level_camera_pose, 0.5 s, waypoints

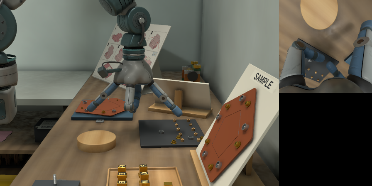R -16 307 918, 0 100 0, 16 0 99, 13, tips 0 -16 128, 124 0 138, 0 16 127, -124 0 138. Base. Camera 358, 0 26 97, 100 0 0
R496577479500600500516500599013t500500500i500500500m500500500r500500500 B500500500

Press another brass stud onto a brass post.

R522582456500600500478500598013t500501499
